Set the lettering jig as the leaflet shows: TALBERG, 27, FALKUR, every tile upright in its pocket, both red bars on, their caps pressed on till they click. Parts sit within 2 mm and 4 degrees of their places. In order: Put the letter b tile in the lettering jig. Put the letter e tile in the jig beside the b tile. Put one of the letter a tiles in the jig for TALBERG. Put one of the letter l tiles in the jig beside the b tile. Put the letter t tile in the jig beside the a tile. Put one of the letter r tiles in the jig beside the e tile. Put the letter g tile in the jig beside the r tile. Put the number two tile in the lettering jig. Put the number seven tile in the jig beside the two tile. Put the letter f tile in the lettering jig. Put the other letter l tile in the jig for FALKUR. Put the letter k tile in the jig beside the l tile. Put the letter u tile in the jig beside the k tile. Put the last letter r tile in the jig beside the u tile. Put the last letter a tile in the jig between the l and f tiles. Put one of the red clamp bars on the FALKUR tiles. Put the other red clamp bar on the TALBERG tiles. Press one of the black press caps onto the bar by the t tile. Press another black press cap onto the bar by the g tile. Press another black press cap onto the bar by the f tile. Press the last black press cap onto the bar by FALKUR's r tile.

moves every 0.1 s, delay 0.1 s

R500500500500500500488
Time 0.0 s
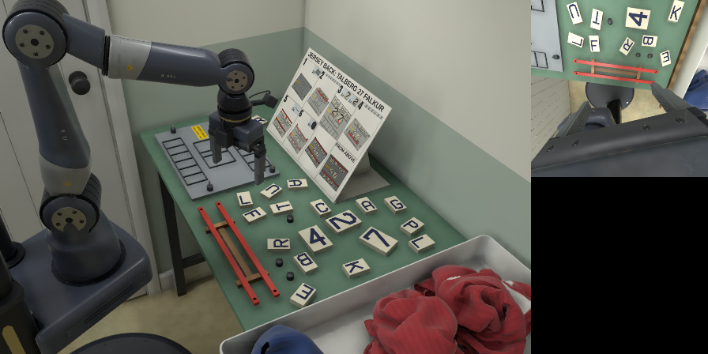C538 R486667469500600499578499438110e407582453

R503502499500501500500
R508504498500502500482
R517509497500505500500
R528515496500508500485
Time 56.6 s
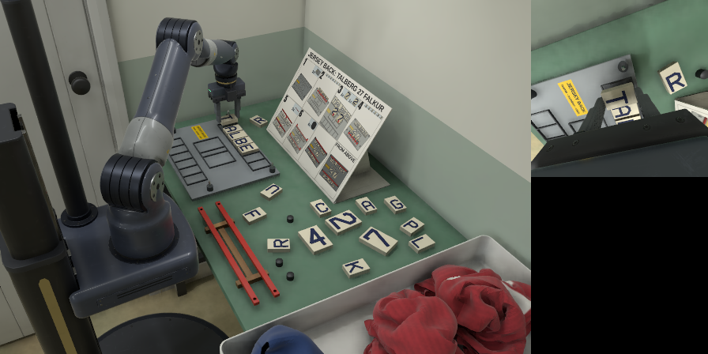C538 R469721613500600500589500545055e448623541

hold
R499503499
R499506500
R500507500
R500506499
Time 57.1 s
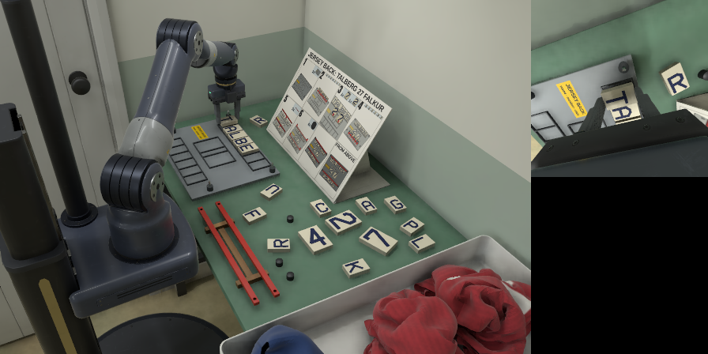C538 R468723613500600500589500545055e448623542

R500506498
R500504499
R500502499
R500501499
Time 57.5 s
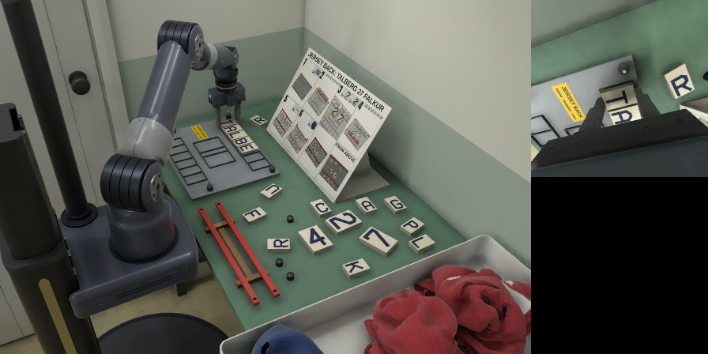C538 R469726613500600500589500545055e448625542

R500501499
hold
hold
R500499499
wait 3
R500500499500500500514
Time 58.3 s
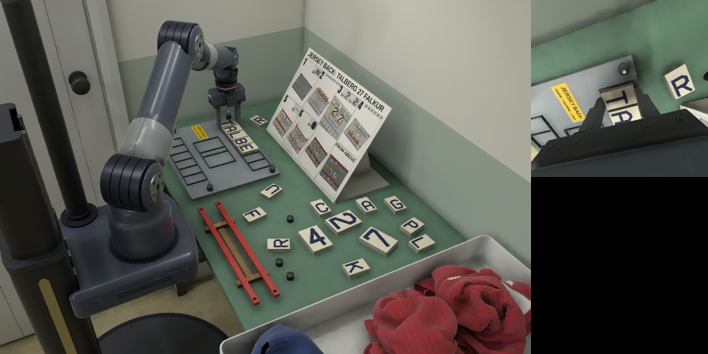C538 R469726613500600500589500545055e448625542

R500500499500500500509
hold
hold
hold
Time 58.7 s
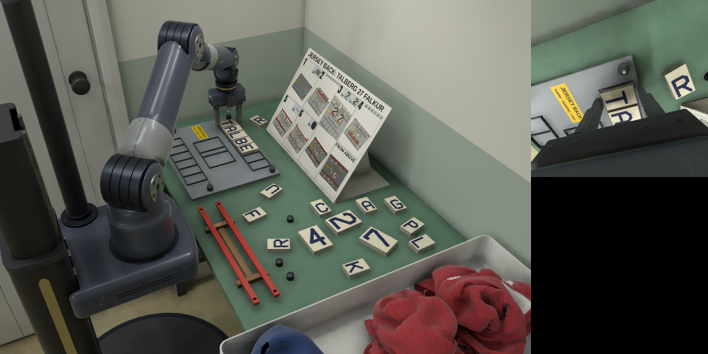C538 R469726613500600500589500545064e448625543

hold
R499497499
R499491499
R501483499501501500504
R503475500501504500500
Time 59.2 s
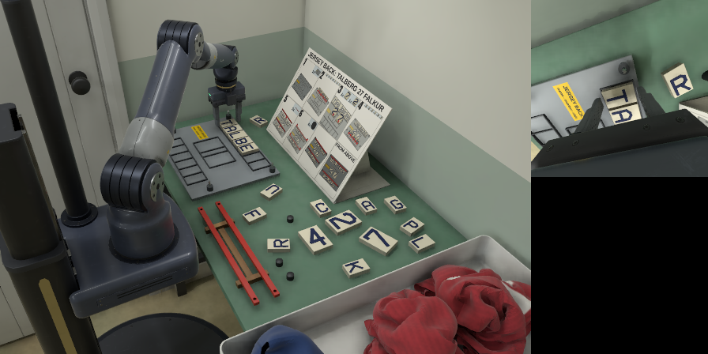C538 R469724613500600500589500545064e448624542

R506475501500509500500
R511482504500516500497
R516492506499522500500
R520497508499529500500
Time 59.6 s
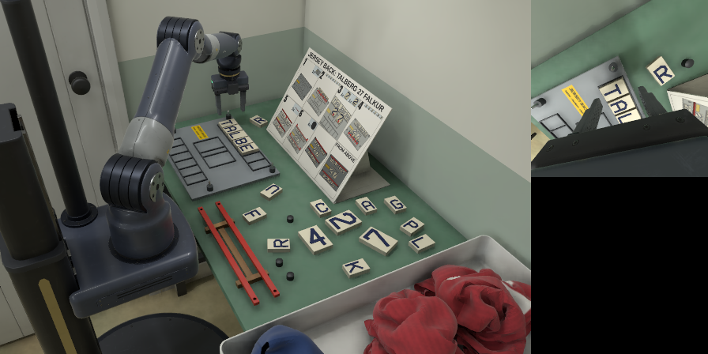C538 R472715615500600500596500528065e449621540

R524498509500534500500
R525499509500535500500
R525500509500535500500
R524500509501534500500
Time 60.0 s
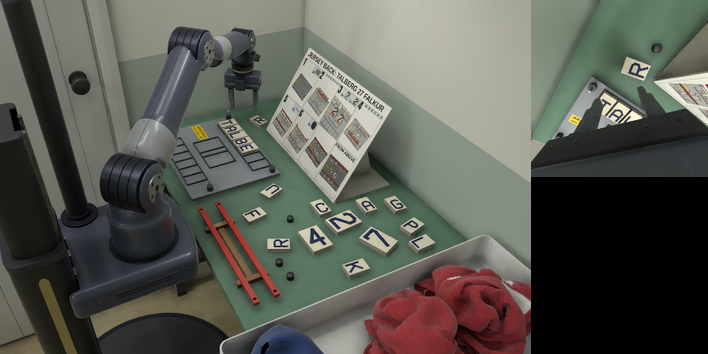C538 R483715619500600500597500477065e454629543

R523499509501532500500
R519499507500527500500
R514502505500521500500
R509507503500513500500
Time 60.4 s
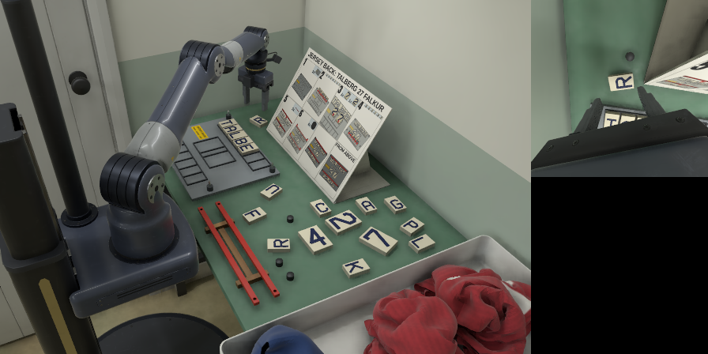C538 R492715624500600500577500437065e460639546

R505509501500507500500
R502508500
R500505499
hold
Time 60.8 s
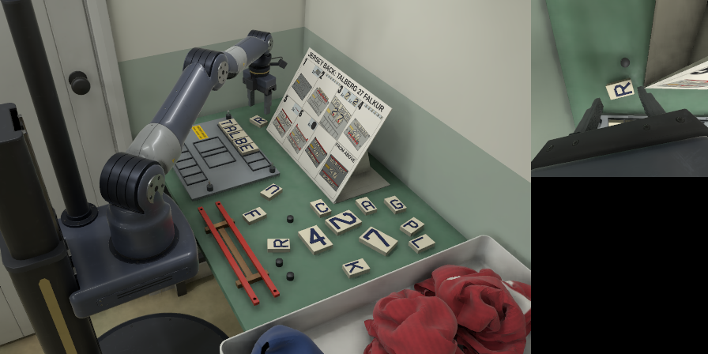C538 R494719624500600500571500429065e461644548

hold
hold
hold
R499504498
R499509498
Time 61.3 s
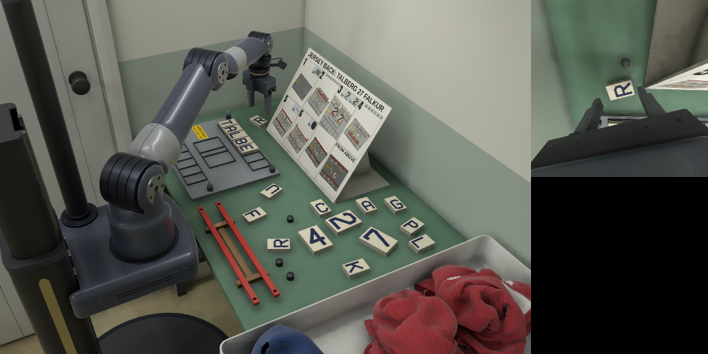C538 R494719624500600500571500430065e461644548

R500514499500501500500
R500516499
R500514499
R499512498
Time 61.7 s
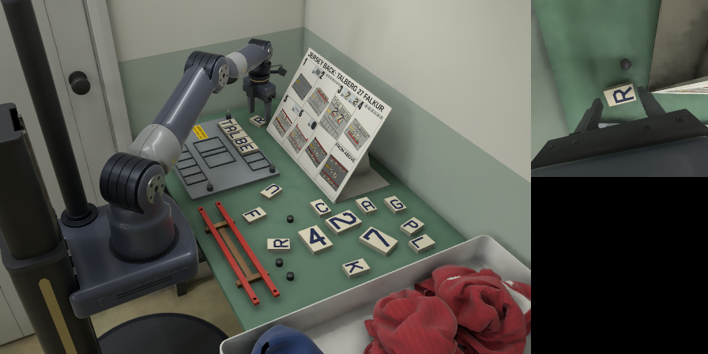C538 R494726624500600500570500429065e462647548

R500508499
R500504499501500500483
hold
hold
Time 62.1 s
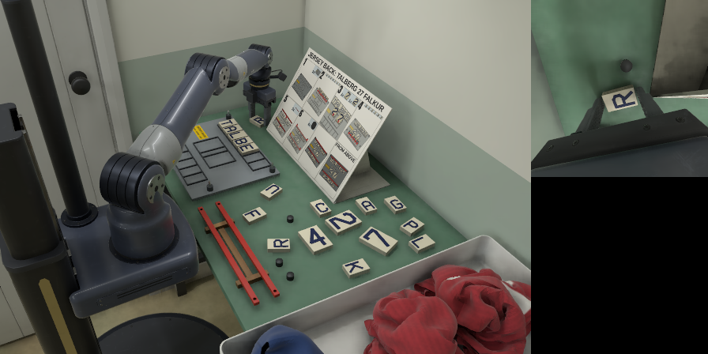C538 R494730624500600500570500429057e462648549

hold
R499497499
R499492499
R500485498500501500490
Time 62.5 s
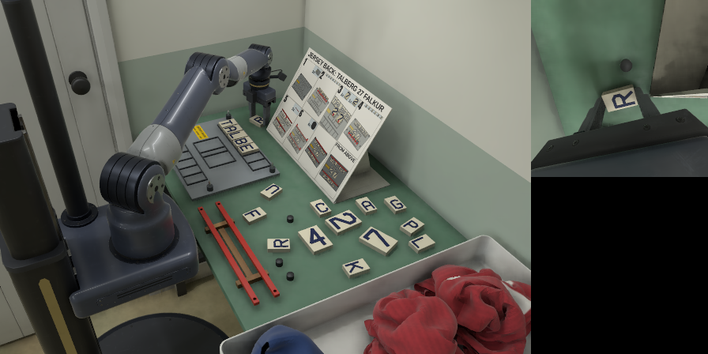C538 R494729624500600501570500429055e462648549

R500474495500504500500
R499467491500508500500
R498469483500514500500
R498476476499521500500
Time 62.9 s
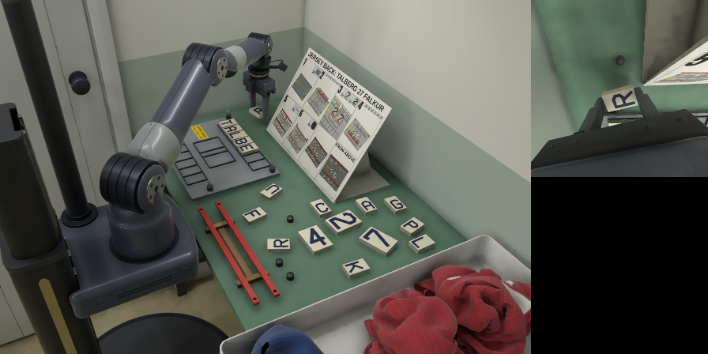C538 R494718622500600501564501423055e461641546

R498486469499528500500
R498494463500534500500
R498498460500537500500
R498499460500537500500
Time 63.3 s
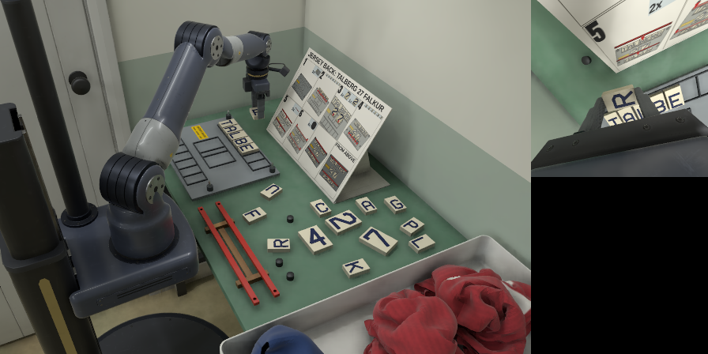C538 R493713608500600501523501403055e460624538

R497499461499537500500
R497498461499537501500
R497499460500537501500
R498499460500537500500
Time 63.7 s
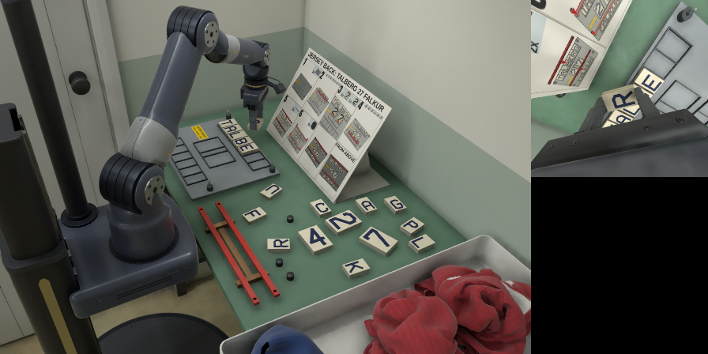C538 R492713591500600500467500406055e459611528

R498499461499536500500
R498499462499535500500
R498501468500530500500
R498504475500523500500
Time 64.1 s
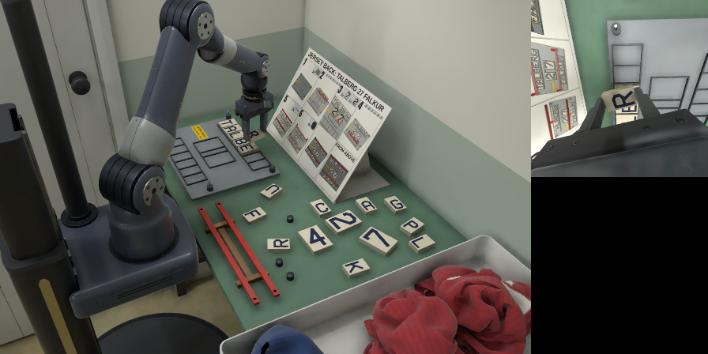C538 R492713574500600500423500436055e458603518

R499509482500516500500
R500512489500509500500
R500512495500504500500
R499508498
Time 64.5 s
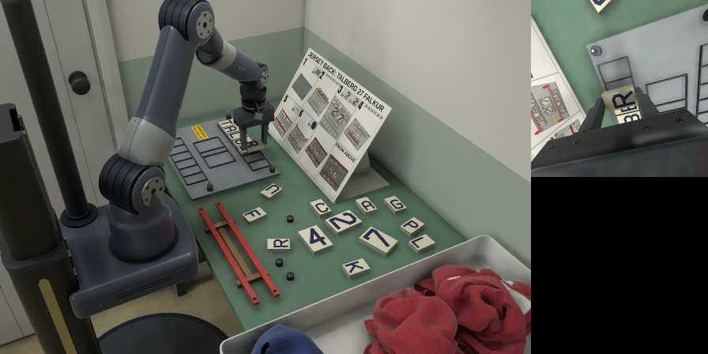C538 R492718568500600500411500454055e458601515

R500503499500500500500
hold
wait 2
R499500499
R499502499
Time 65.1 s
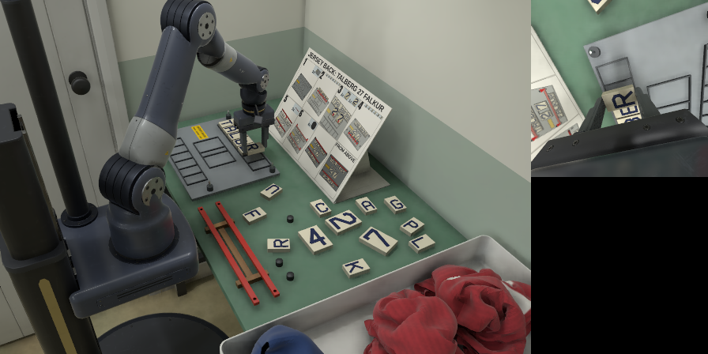C538 R492719568500600500411500454055e459602516

R500503500
R500503500
R500502499
hold
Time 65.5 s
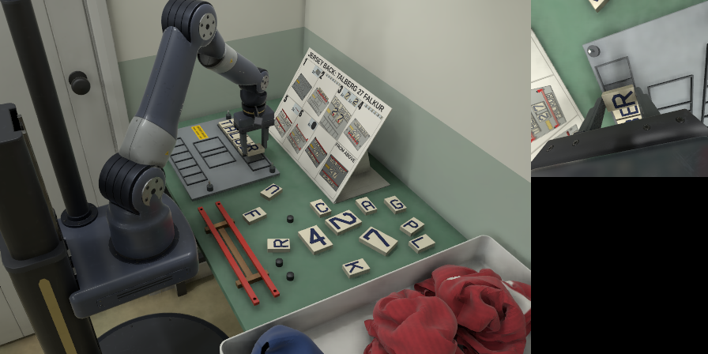C538 R492721568500600500411500454055e459602517

hold
hold
R499503498
R499506497
R499507498
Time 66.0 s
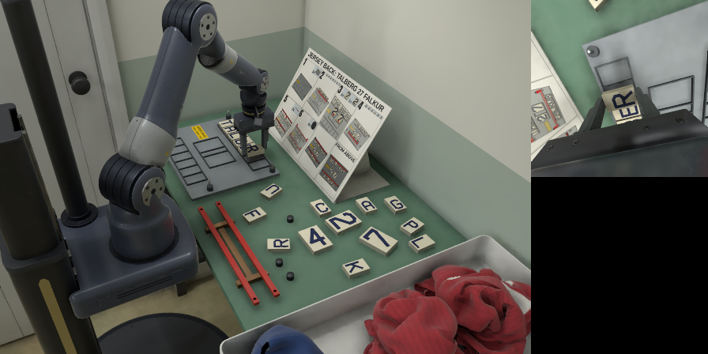C538 R491722568500600500411500454055e459603517

R500506499
R500506499
R500505498
R499503499
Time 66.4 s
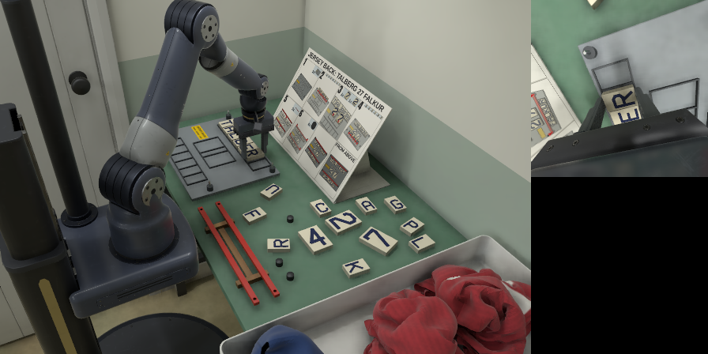C538 R491725567500600500411500454055e460604519

R499502499
hold
hold
R500500498500500500514
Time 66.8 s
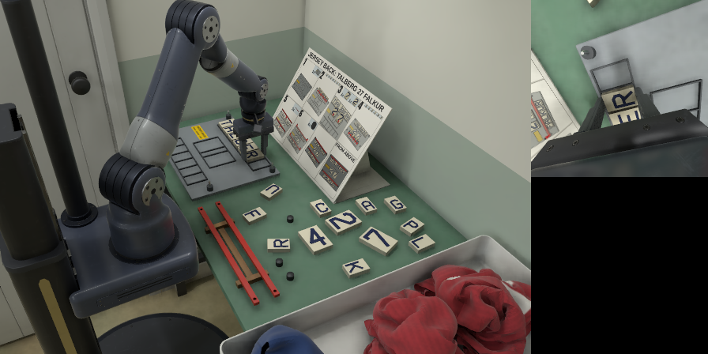C538 R491726567500600500411500454055e460605519

R500499498500500500509
R500499499
hold
hold
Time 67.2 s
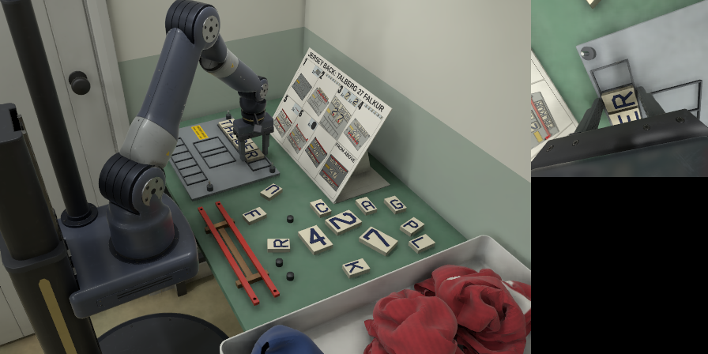C538 R491726567500600500411500454064e460605519

hold
R500497499
R500492499
R500485498500500500508
R501474494500498500500
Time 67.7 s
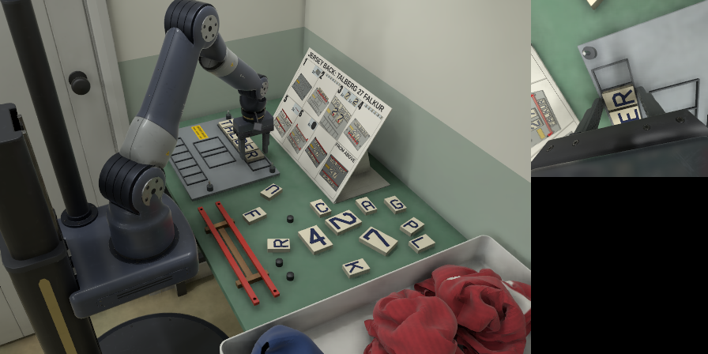C538 R491724567500600500411500454064e460604518

R503465487500495500500
R506466475500492500500
R510472464500488500500
R516483455500484500500
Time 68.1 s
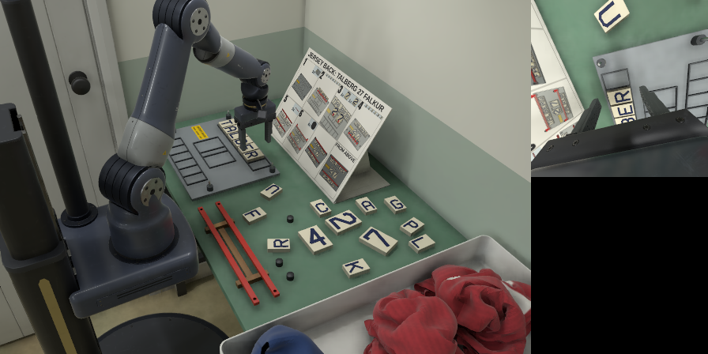C538 R493710559501600500416501446072e457597509

R521492448500481500500
R525498446500480500500
R530499446500480500500
R534500450499480500500
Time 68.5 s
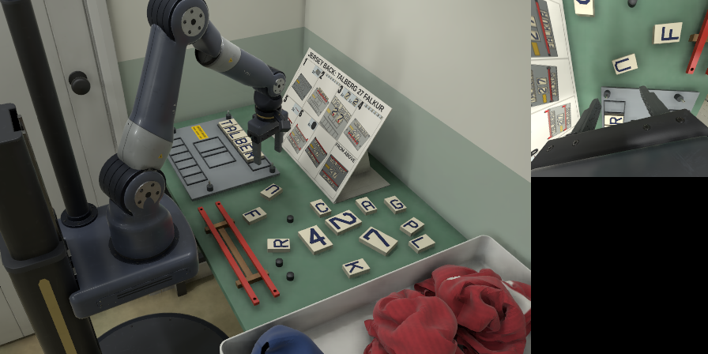C538 R503707537500600501435501424072e457591496

R539500453499479499500
R544500458500479499500
R548500463500479500500
R553500470499479500500
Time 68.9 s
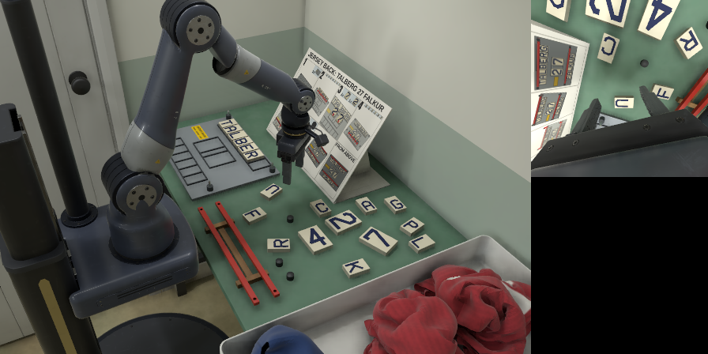C538 R521707518500600501461501408072e464591488

R557500477499479499500
R559500484500479499500
R561500490500479499500
R561500497500479499500
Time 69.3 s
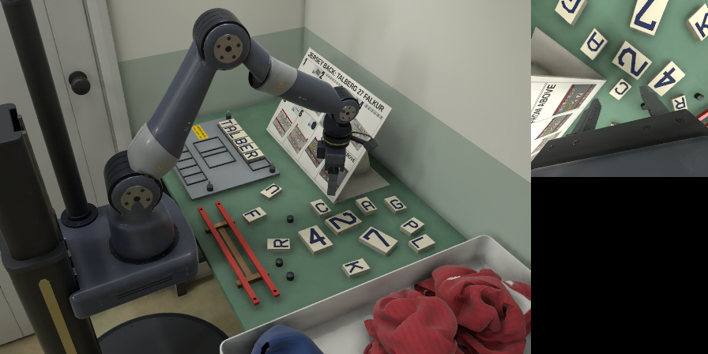C538 R547707509500600501493501400072e479599486

R560500503500479499500
R559502507500479499500
R556505510500480499500
R548511512500483499500
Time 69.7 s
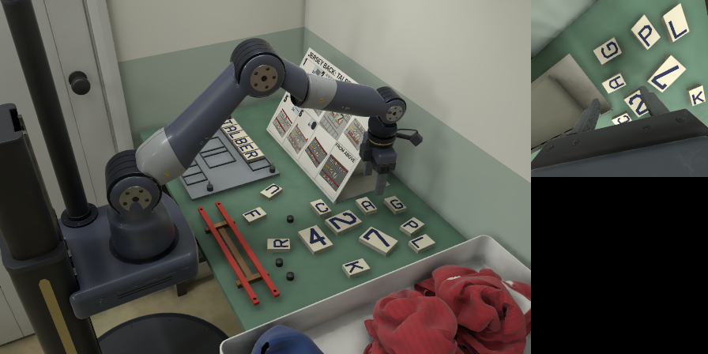C538 R573708511499600501524501403072e496615488

R538517511500487499500
R525520508500491499500
R514519505500494499500
R506514503
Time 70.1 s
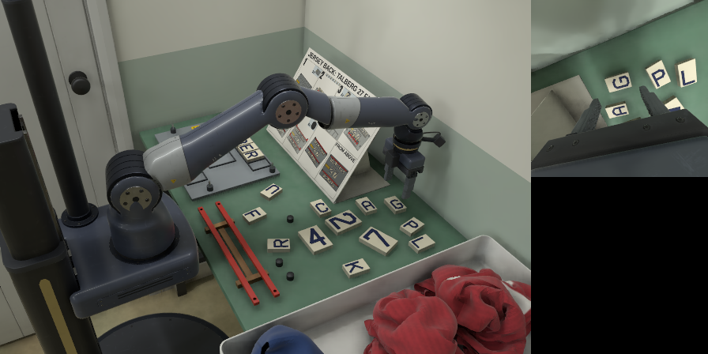C538 R588715515499600500541500409072e508636492

R501508501
R500503500
hold
hold
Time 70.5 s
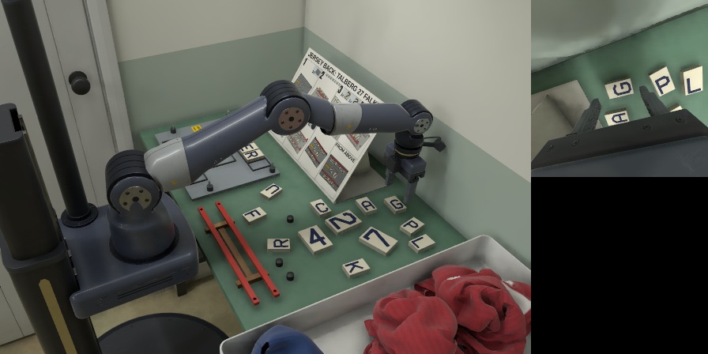C538 R589719515500600500543500410072e510640492

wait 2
R499499500
R498499500
hold
R499499500
hold
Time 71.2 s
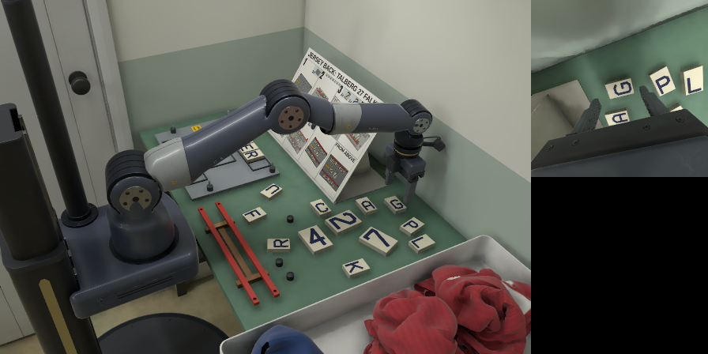C538 R589719516500600500542500409072e510639493

hold
R499504500
R499510499500501500500
R499515499500502500500
R499517499
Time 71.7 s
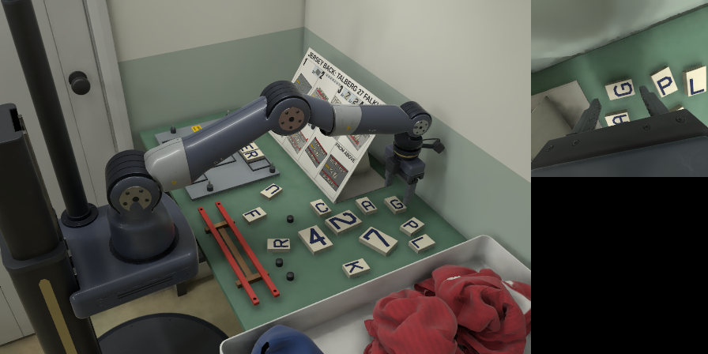C538 R589721516500600500542500409072e510641493

R499516499
R499512500500500500492
R500507500
R500504500500500500477
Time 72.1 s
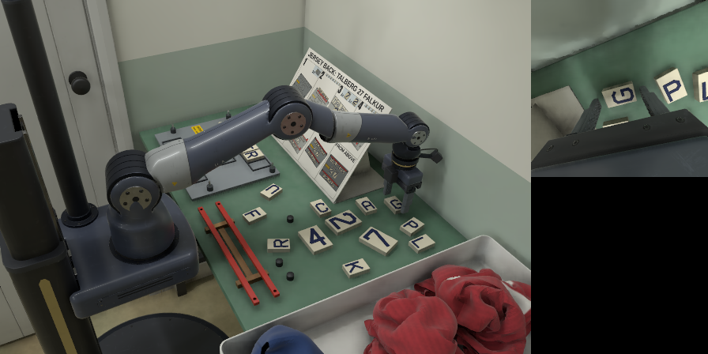C538 R589728516500600500541500409071e511644493

hold
R499500499
hold
R499499499
R499494499500500500490
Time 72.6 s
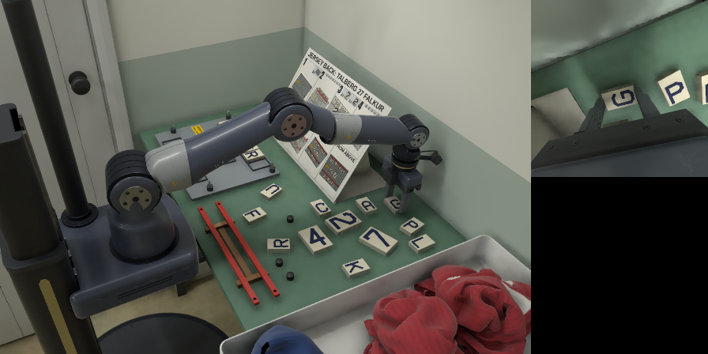C538 R589729516500600500541500409055e511645493

R498485499500501499500
R494473497500502499500
R487464495500505500500
R475468490500509501500
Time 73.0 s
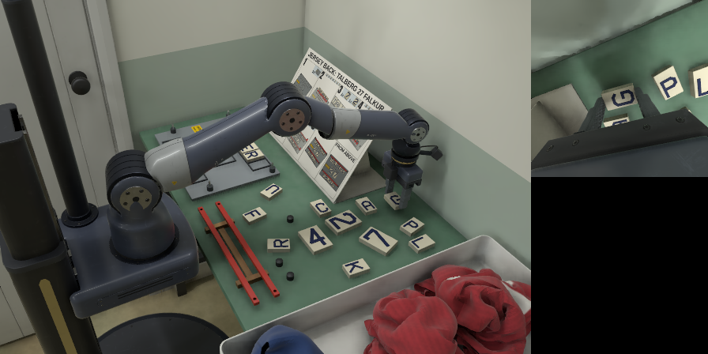C538 R588723515501600500540500408055e510639493

R463478486500513501500
R451488484500518500500
R442495484500521500500
R437499488500522501500
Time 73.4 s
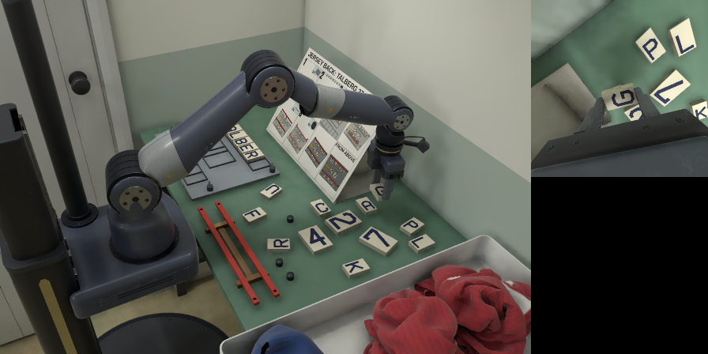C538 R573713510501600500520500402055e499618489

R437500493500523501500
R436500500500523501500
R436499507500522501500
R438499516500522501500
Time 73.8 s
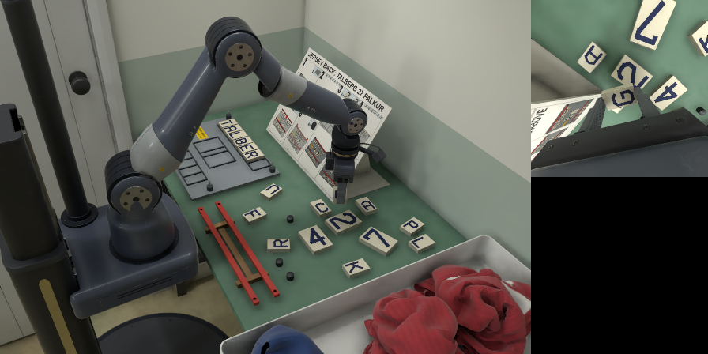C538 R545713507501600500486501401055e482601486

R442500524500522501500
R447500533500523501500
R452500540500523501500
R458499546500522501500
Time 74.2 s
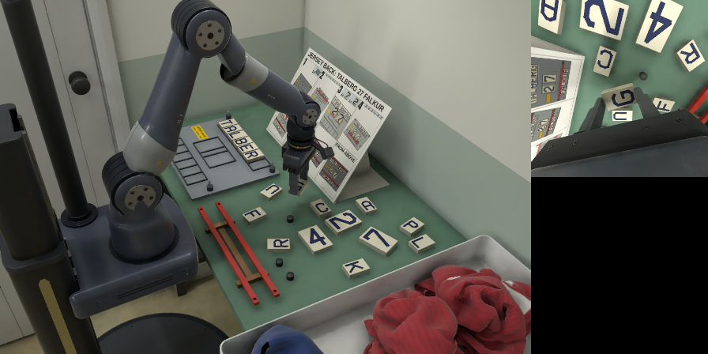C538 R520713517501600500453501412055e468593489

R463499551501522501500
R469500554501522501500
R474501555500522501500
R479504551500520501500
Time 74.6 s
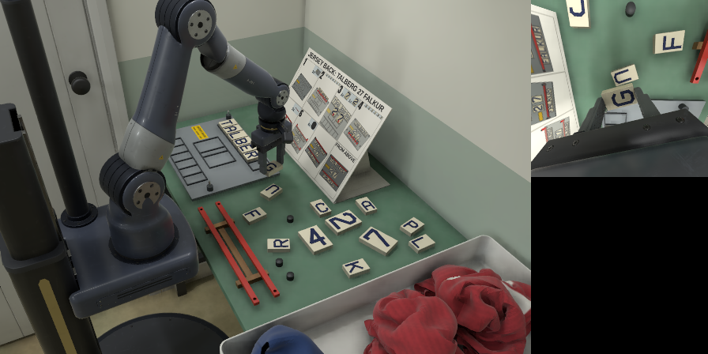C538 R503713538501600500426501432055e460593498

R485508543501516500500
R491513530501511500500
R495516518501506500500
R498514508501503500500
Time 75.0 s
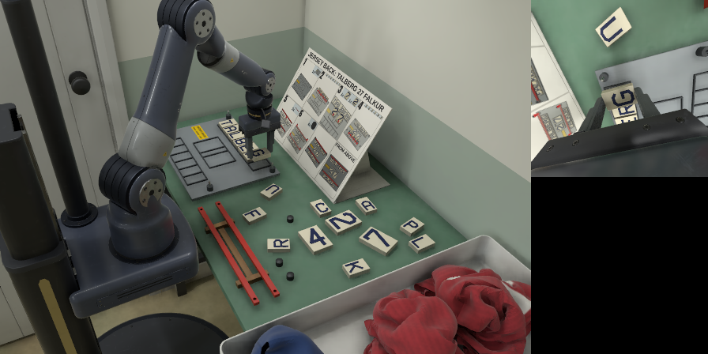C538 R496717557501600500412500452055e459598509

R500509502
R500504499
R500501499
hold
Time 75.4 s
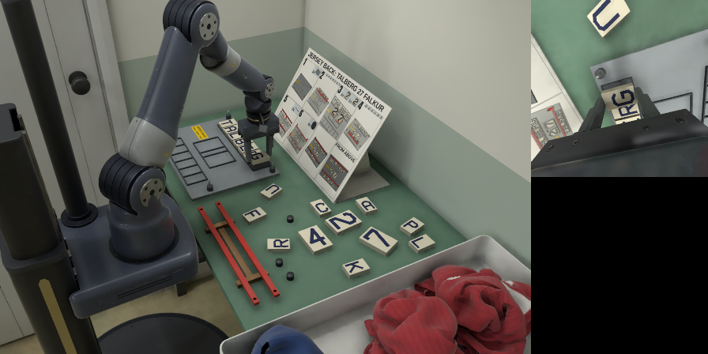C538 R495721559500600500411501455055e461600513

hold
hold
hold
R501499499
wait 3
R500503498
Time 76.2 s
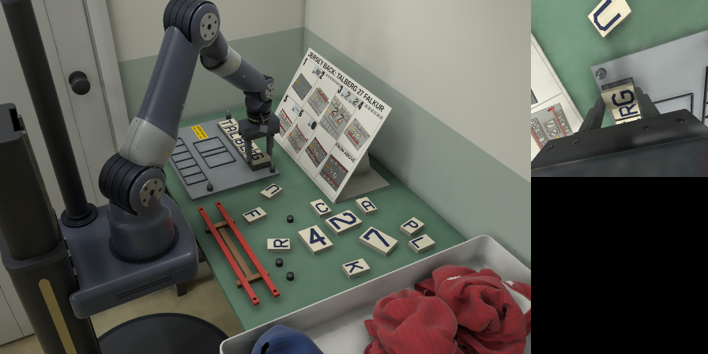C538 R495721559500600500411501454055e461600513

R500506498
R500506498
R500505499
R500505499
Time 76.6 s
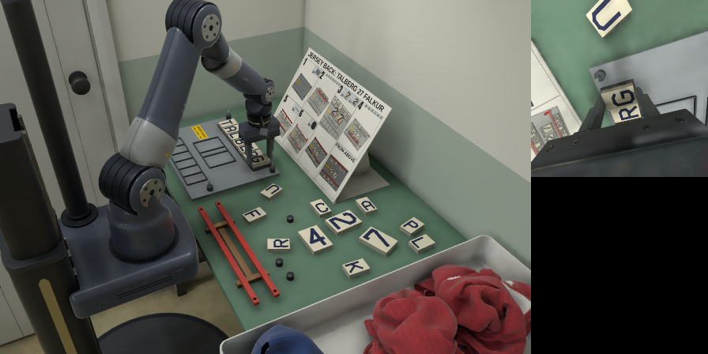C538 R496724559500600500411501454055e462601514

R500504499
R499503499
R499502499
hold
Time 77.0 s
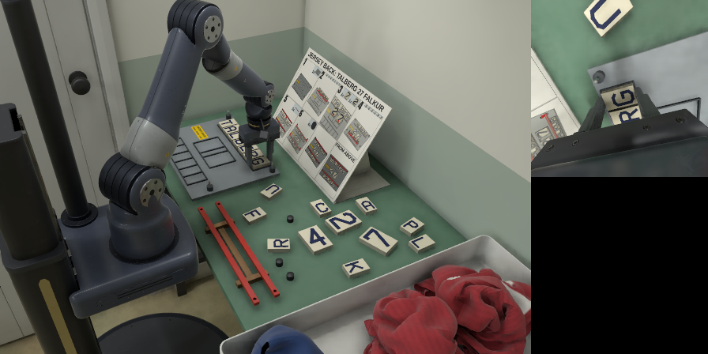C538 R495726559501600500411501454055e462602515

R500500499
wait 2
R500500499500500501515
R500500499500500500509
hold
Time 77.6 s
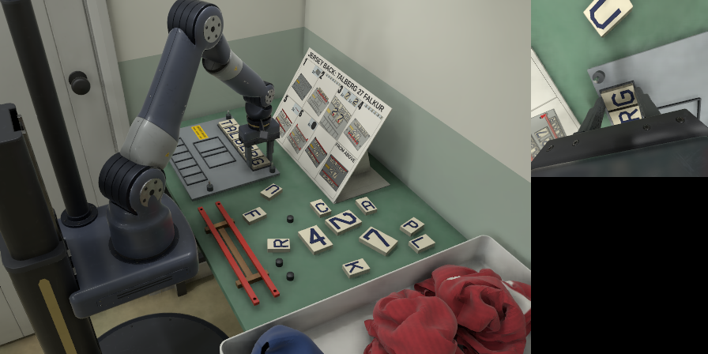C538 R495726559500600500411500454060e463603515

hold
hold
hold
R500495499
R500489499
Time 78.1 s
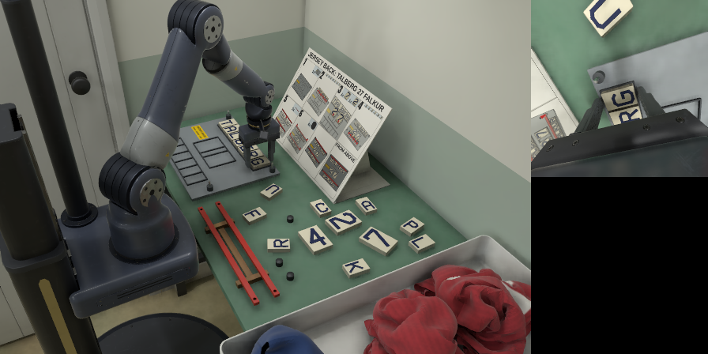C538 R495726559501600500411501454064e463603515

R502482496500500500512
R506475492
R513476484500500500523
R522486474500499500500
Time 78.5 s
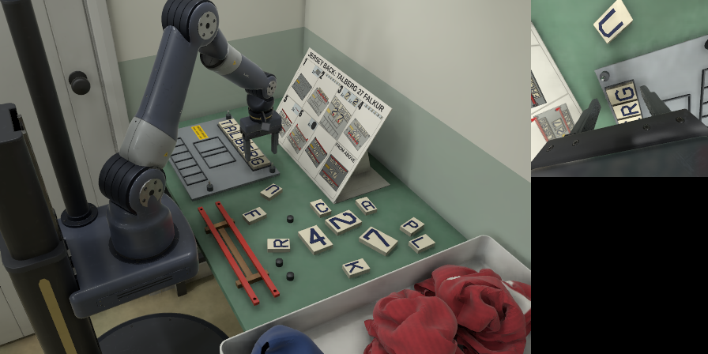C538 R498717557501600500411501454079e461599511

R531495465500499501513
R538498457500498501500
R542499453500498500500
R543500451500498499500
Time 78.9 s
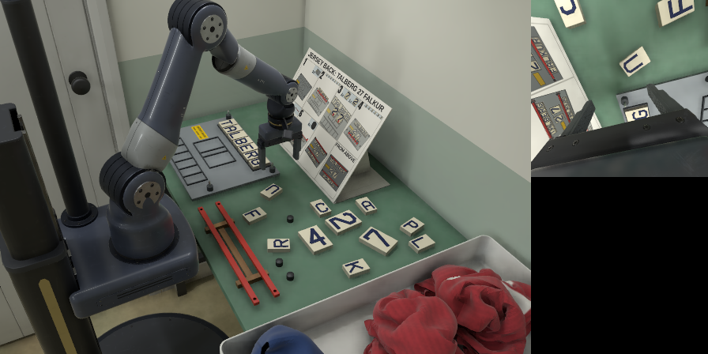C538 R512715541499600501412500452097e466597502

R543500451500498499500
R542500452500498499500
R543499452499498499500
R543499453499498500500
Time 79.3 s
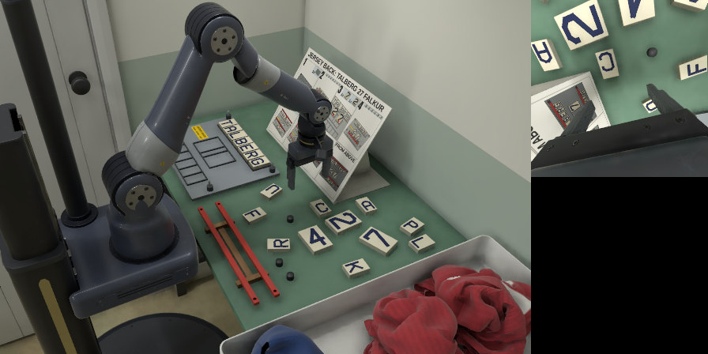C538 R531715519500600501414501450097e475598493

R540500456500498500500
R534500461
R525502471499499499500
R517507481
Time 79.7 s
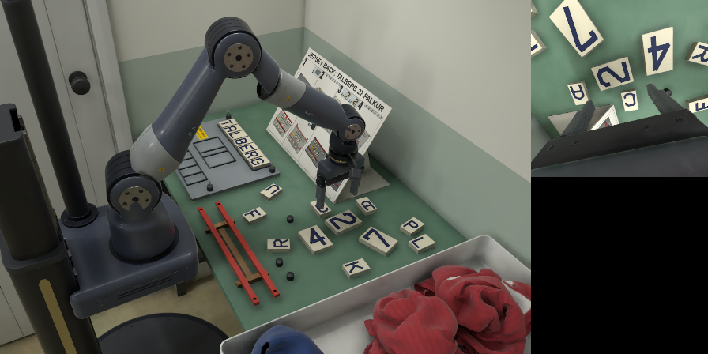C538 R548715502500600501415500448097e484602484

R509509489
R503509496
R500505499
R499502500
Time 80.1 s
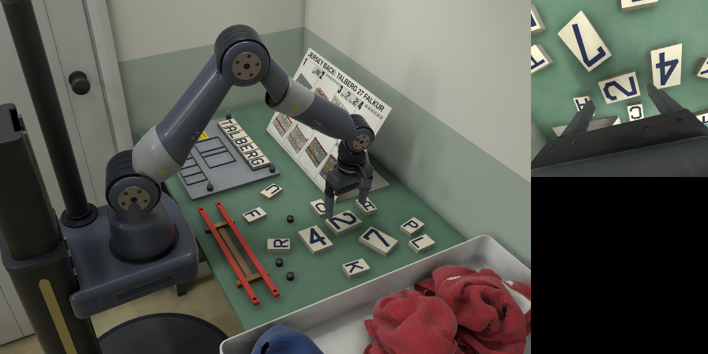C538 R552719498500600500415500447097e488606483

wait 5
R499499500
hold
hold
hold
R499505499
